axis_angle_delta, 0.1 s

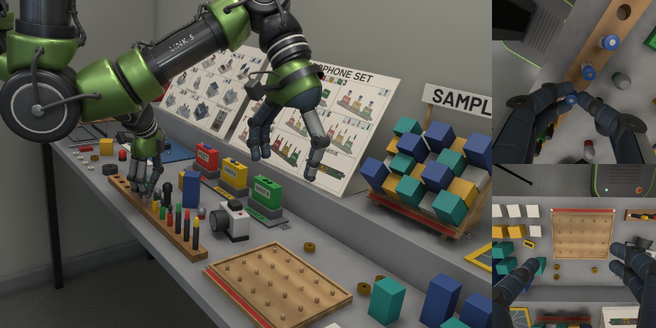R 329 -398 272, 0 0 -100, -10 99 0, 83, tips 0 -50 145, 12 50 147, -12 50 147. L 299 27 54, -4 -2 -100, 89 44 -5, 3, tips 0 11 145, 12 -9 147, -12 -8 146. Base. Camera -111 -848 501, 59 73 -36, 79 -60 8

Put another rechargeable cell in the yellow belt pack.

right position: 0.0 0.0 0.0; gripper: 8.3; thumb: 0.0 0.0 0.0; index: 0.0 0.0 0.0; middle: 0.0 0.0 0.0
left position: 0.0 0.0 0.0; gripper: 0.0; thumb: 0.0 -0.6 -0.2; index: 0.0 0.5 -0.1; middle: 0.0 0.4 -0.1
